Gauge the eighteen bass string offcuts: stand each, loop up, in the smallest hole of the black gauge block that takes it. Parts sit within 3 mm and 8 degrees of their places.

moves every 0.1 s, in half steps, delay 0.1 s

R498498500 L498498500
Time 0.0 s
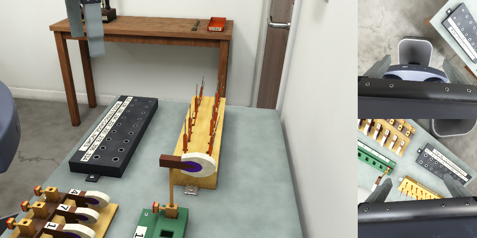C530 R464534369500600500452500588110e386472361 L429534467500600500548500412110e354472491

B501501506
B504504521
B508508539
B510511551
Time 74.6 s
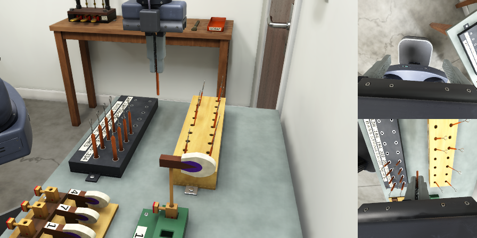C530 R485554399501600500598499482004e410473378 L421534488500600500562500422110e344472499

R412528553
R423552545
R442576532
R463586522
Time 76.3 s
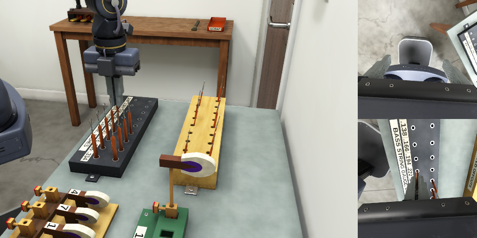C530 R464582412500600500598500482004e413474379 L422534488500600500562500422110e344472499

R498516500
R498516500
R498516500
R498514500
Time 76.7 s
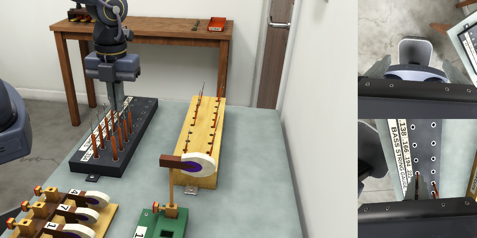C530 R464586412500600500598500482004e416475379 L422534488500600500562500422110e344472499

R498510500
R498504500
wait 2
R498500500500500500520
hold
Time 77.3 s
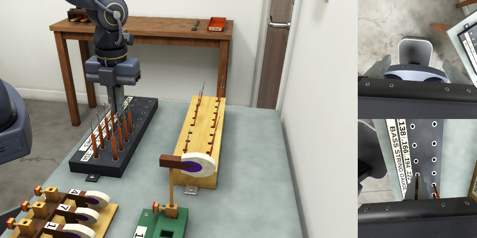C530 R464587412500600500598500482004e417475379 L421534488500600500562500422110e344472499

hold
hold
hold
hold
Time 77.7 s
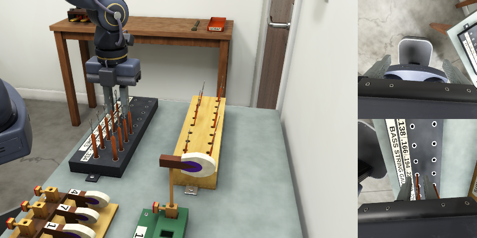C530 R464588412500600500598500482024e417475379 L422534488500600500562500422110e344472499

hold
hold
R498486500
R498470500
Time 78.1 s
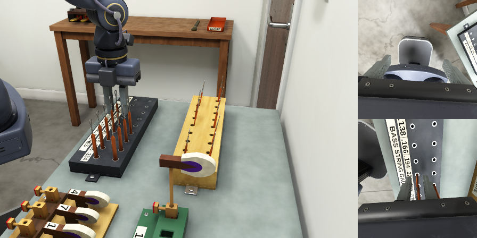C530 R464587412500600500598500482024e416475379 L422534488500600500562500422110e344472499

R498442500
R500420502
R512406505
R527406510
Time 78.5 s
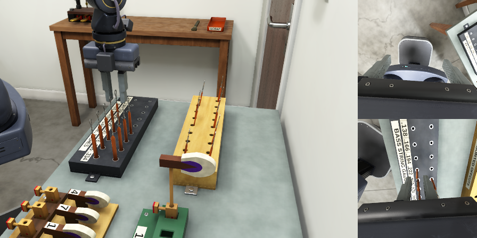C530 R465574412500600500598500482024e407473378 L421534488500600500562500422110e344472499

R551418519
R570432529
R588448532
R596462534e585524519
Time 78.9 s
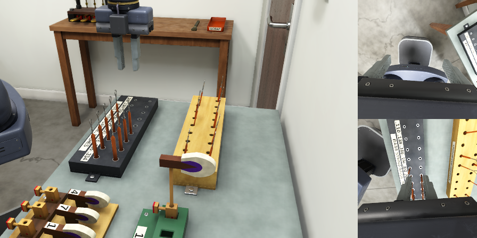C530 R477558416500600500598500482024e415474380 L422534488500600500562500422110e344472499

R600474536e595532522
R600484536
R600496538
R602508539
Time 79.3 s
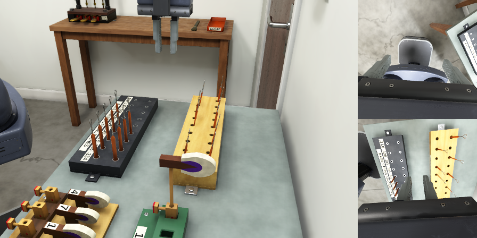C530 R499553424499600500598501482024e435482386 L422534488500600500562500422110e344472499

R598522536
R594536534
R580556531
R566574526
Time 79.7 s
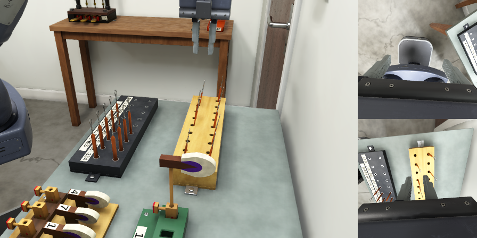C530 R520559431499600500598501481024e453496396 L422534488500600500562500422110e344472499

R541588515
R520592507e530540504
R504582502
R500566500
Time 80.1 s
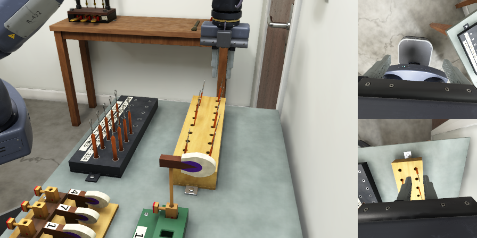C530 R528578434499600500598501481024e460505398 L422534488500600500562500422110e344472499

R498546500
R496528500
R496512500
hold
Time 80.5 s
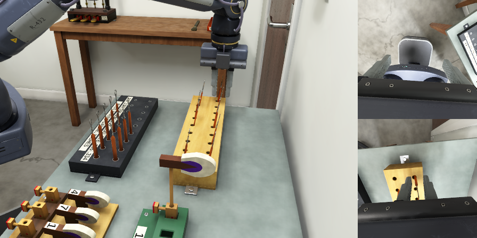C530 R528587434500600500598500482024e461507398 L422534488500600500562500422110e344472499

hold
R492496501500500500494
R486496501500500500476
R488498501
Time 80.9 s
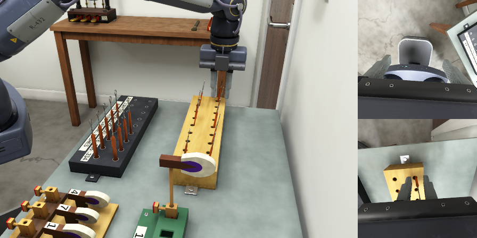C530 R527587434500600500598500482024e461506398 L422534488500600500562500422110e344472499

hold
hold
hold
hold
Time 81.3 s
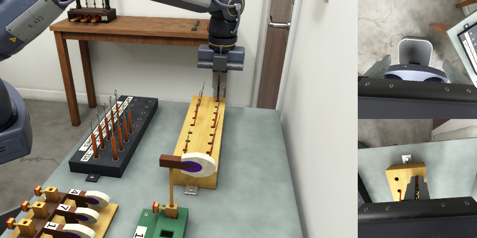C530 R527588434500600500598500481004e461506398 L422534488500600500562500422110e344472499

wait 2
R496484500
R496468500
R498444500
R498424500
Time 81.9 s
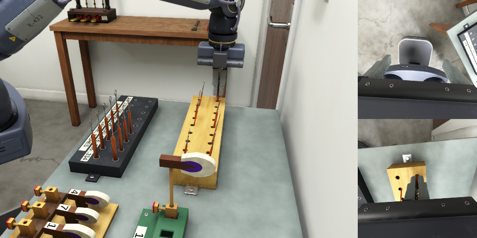C530 R526583434500600500598500482004e459504398 L422534488500600500562500422110e344472499

R496406500
R494400500
R482406493e480476495
R467420486e471468482
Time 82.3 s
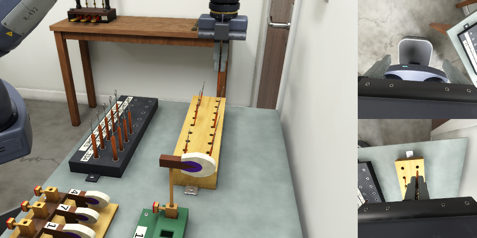C530 R526564434500600501598500482004e455498398 L422534488500600500562500422110e344472499

R444444472e454452465
R424470465e439444454
R410496458e429444447
R407516456
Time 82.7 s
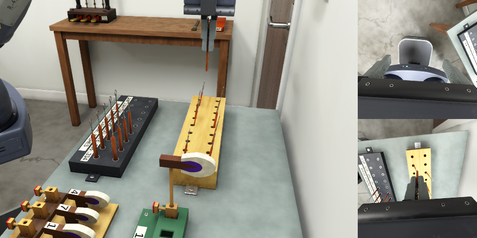C530 R513554428500600500598500482004e442487389 L421534488500600500562500422110e344472499

R406530458
R410538458
R412548458
R416550461
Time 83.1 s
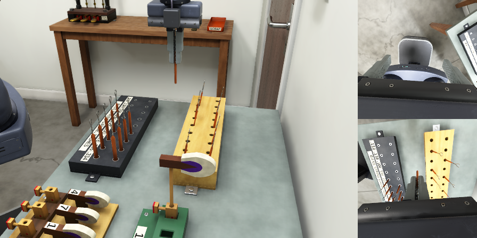C530 R494562419500600500598500481004e427479382 L421534488500600500562500422110e344472499

R418554463
R428554465
R442554472
R461546483
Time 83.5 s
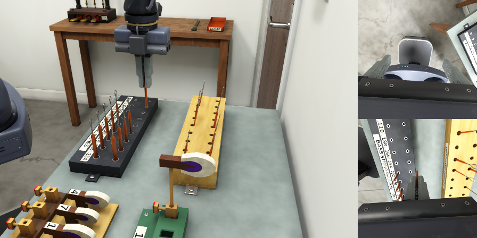C530 R478574411500600500598500482004e418475379 L421534488500600500562500422110e344472499

R479536491
R492522497
R496510500
hold
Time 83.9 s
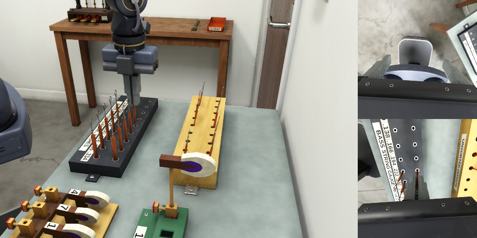C530 R475581410500600500598500481004e419476379 L422534488500600500562500422110e344472499

R498498500
hold
hold
R498500500
R498502500
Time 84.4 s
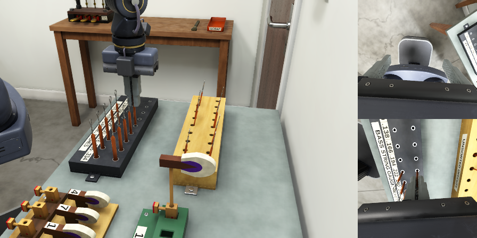C530 R475581410500600500598500482004e419476379 L422534488500600500562500422110e344472499

R498506500
R496508500
R496512500
R498514500
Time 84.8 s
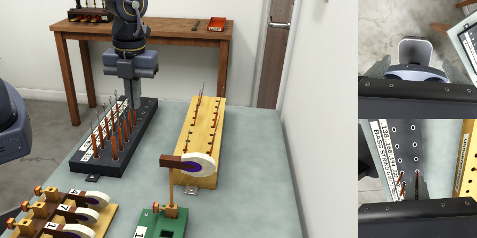C530 R475583410500600500598500482004e421476379 L421534488500600500562500422110e344472499

R498516500
R498516500
R498514500
R498510500
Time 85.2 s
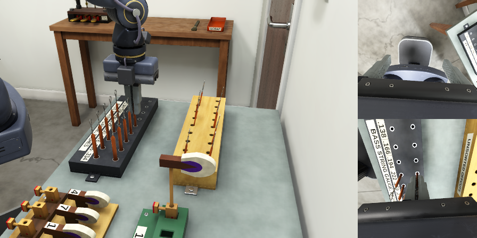C530 R475587410500600500598500482004e423477380 L422534488500600500562500422110e344472499

R498504500
R498500500
hold
hold
R498500500500500500520
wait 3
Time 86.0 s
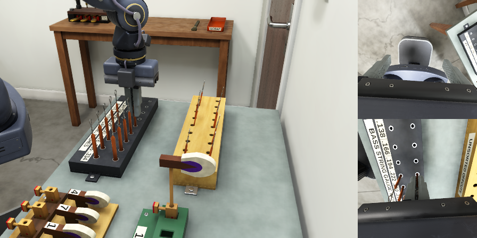C530 R475587410500600500598500482009e424477380 L421534488500600500562500422110e344472499

hold
hold
hold
hold
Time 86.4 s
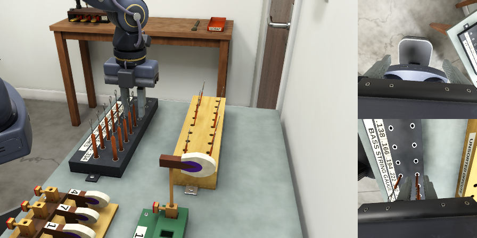C530 R475588410500600500598500482024e424477380 L422534488500600500562500422110e344472499

R498488500
R498472500
R498448500
R498428500
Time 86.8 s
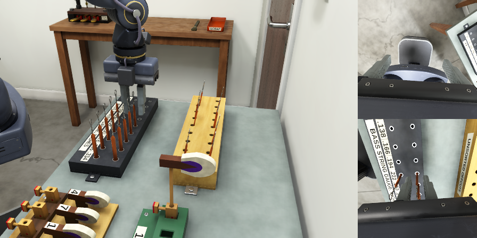C530 R475584409500600500598500481024e420476379 L422534488500600500562500422110e344472499

R506410502
R518404501
R538412502
R560426504
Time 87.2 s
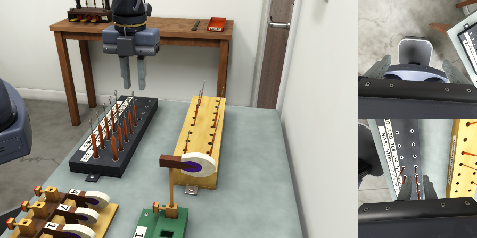C530 R478565410500600500598500481024e414474379 L421534488500600500562500422110e344472499

R580452505
R592478504
R596508504e585538511
R590532506
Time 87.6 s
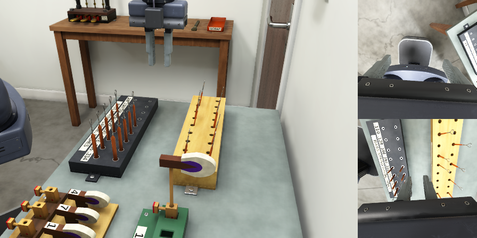C530 R495557410499600500598501482024e428479381 L422534488500600500562500422110e344472499

R578556503
R560572504
R534584502
R514586501
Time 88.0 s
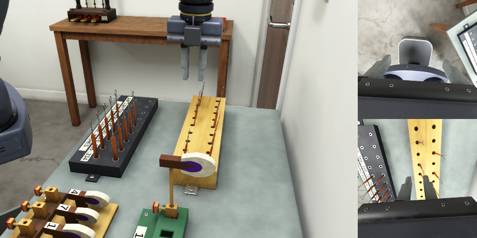C530 R511570411499600500598501482024e443488384 L422534488500600500562500422110e344472499

R500576500
R498558500
R496538500
R498524500
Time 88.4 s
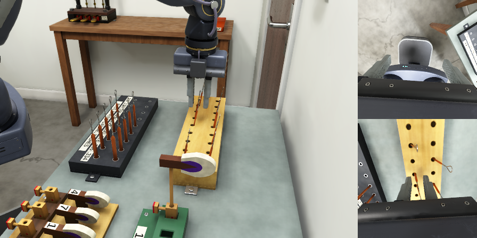C530 R512585411499600500598501482024e447492384 L422534488500600500562500422110e344472499

R498510500
R498502500
hold
hold
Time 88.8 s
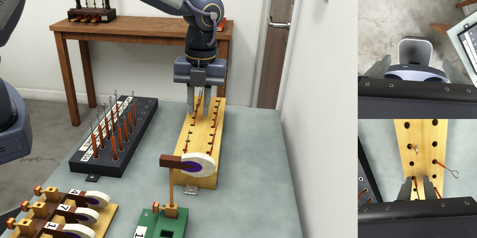C530 R512588411500600500598500482024e448493385 L422534488500600500562500422110e344472499

R490496501500500498493
R484498503500500498476
R486498503e496498494
R494498502
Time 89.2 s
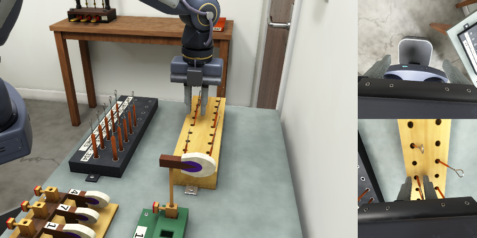C530 R510587412500600500598500482024e446492384 L421534488500600500562500422110e344472499

hold
hold
hold
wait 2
R496486500
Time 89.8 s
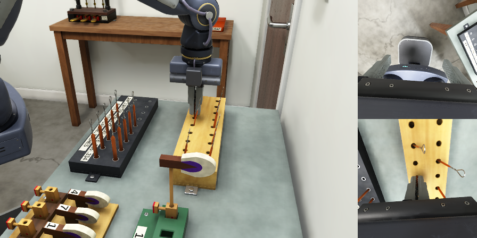C530 R510587412500600500598500482003e447492384 L422534488500600500562500422110e344472499

R496470500
R498448500
R498430500
R492426501
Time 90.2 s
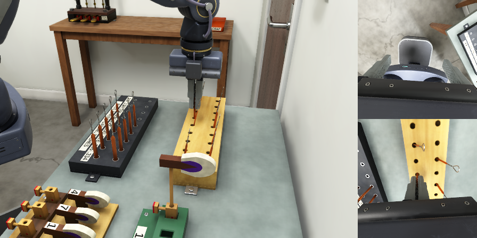C530 R510580412501600501598500482003e443489383 L422534488500600500562500422110e344472499

R484430503
R459446507
R433466512
R411484514
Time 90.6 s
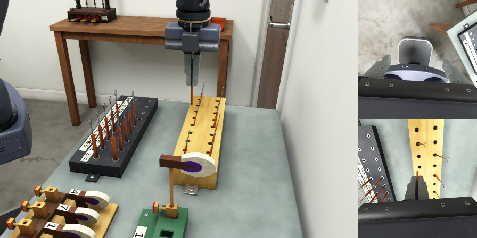C530 R505567413501600500598499482003e434482382 L422534488500600500562500422110e344472499

R401500518
R395516517500500502500
R397524517
R403532518
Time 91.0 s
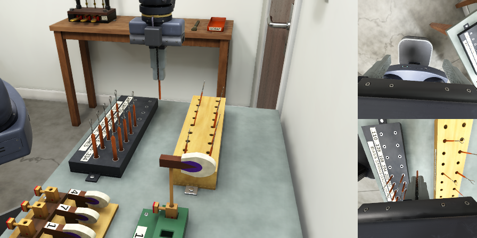C530 R484569416500600500598500482003e421476380 L421534488500600500562500422110e344472499

R413536514
R433538512
R453538509
R476530504
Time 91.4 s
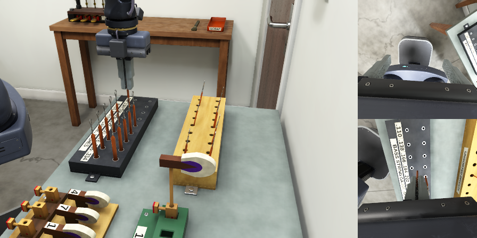C530 R468577420500600500598500482003e416475380 L421534488500600500562500422110e344472499

R490522501
hold
hold
hold
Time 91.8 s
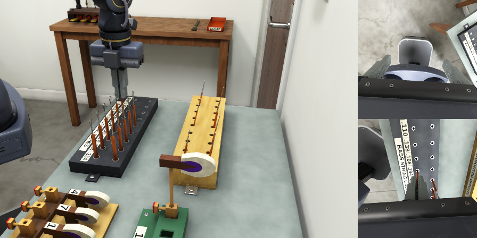C530 R466581420500600500598500482003e417475380 L422534488500600500562500422110e344472499

R498500498
R498504498
R498508498
R498510500
R498512500
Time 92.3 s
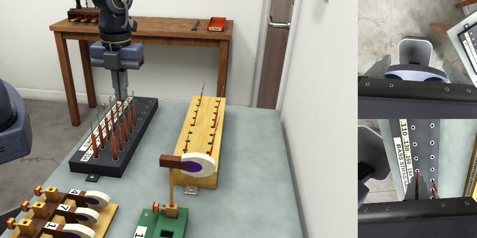C530 R466582420500600500598500482003e418475380 L421534488500600500562500422110e344472499

R498514500
R498516500
R498516500
R498514500
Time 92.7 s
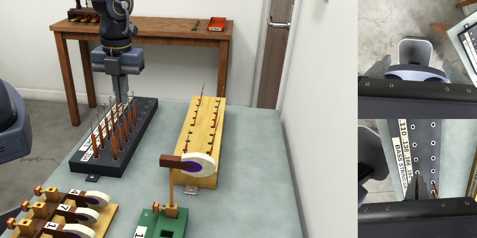C530 R466585420500600500598500482003e421476381 L421534488500600500562500422110e344472499

R498510500
hold
hold
R498500500
